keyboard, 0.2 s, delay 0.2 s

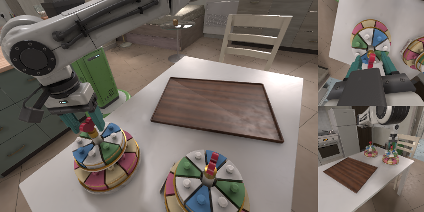R -222 287 264, 0 100 0, 100 0 3, 58. Base. Camera 484, -7 66 75, 99 10 0

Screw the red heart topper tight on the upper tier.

> f1 q23
